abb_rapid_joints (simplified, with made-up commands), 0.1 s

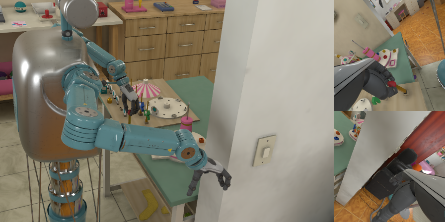R joints 66 111 -77 105 101 -37 -8, 347 -570 265, 0 0 -100, 100 0 0, 96, tips 15 -12 123, 21 106 124, 4 106 125. L joints 48 68 -78 120 65 -35 -9, 357 210 101, 1 0 -100, -49 87 -1, 14, tips 14 -30 124, 22 -60 126, 4 -59 125. Torso joints 389. Base. Camera -193 -1385 1084, 37 79 -50, 92 -39 7
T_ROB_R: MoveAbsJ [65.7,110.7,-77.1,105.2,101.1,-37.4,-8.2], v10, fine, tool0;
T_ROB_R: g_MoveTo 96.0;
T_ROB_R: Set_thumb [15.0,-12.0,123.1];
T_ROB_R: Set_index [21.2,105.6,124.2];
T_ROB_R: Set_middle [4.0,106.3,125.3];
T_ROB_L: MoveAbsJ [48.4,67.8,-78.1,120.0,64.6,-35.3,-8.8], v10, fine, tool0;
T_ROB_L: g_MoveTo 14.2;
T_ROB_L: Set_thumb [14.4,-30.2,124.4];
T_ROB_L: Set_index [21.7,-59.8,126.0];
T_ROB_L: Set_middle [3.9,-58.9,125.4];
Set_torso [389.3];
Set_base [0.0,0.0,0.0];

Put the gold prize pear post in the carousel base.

T_ROB_R: MoveAbsJ [65.7,110.7,-77.0,105.1,101.2,-37.6,-8.3], v10, fine, tool0;
T_ROB_L: MoveAbsJ [52.5,60.6,-78.5,121.1,60.8,-42.2,-1.9], v300, fine, tool0;
T_ROB_L: g_MoveTo 0.1;
T_ROB_L: Set_thumb [15.9,-42.6,120.8];
T_ROB_L: Set_index [20.9,-50.2,122.3];
T_ROB_L: Set_middle [4.1,-56.3,123.7];
Set_torso [388.5];
